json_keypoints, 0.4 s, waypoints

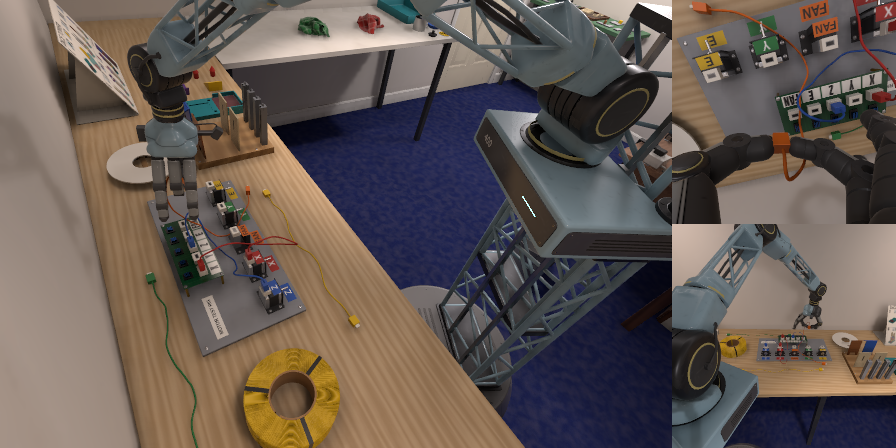R 847 -88 163, 4 5 -100, -17 98 5, 13, tips 0 -22 157, 30 94 176, 0 14 161, -30 95 176. Base. Camera 601 589 762, -14 -68 -72, -99 7 12
{"arm": {"points": [842.5, -94.6, 282.5, 849.9, -104.2, 162.0, 844.3, -72.1, 163.5], "thumb": [0.0, -21.8, 156.9], "index": [30.3, 94.5, 176.1], "middle": [0.0, 14.1, 160.8], "ring": [-30.3, 95.0, 176.1]}, "base": [0.0, 0.0, 0.000]}

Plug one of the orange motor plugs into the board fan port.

{"arm": {"points": [849.0, -67.1, 231.6, 857.3, -67.2, 111.4, 848.5, -49.2, 112.5], "thumb": [0.0, -16.6, 154.3], "index": [30.3, 95.2, 176.1], "middle": [0.0, 5.0, 156.1], "ring": [-30.3, 95.5, 176.1]}}
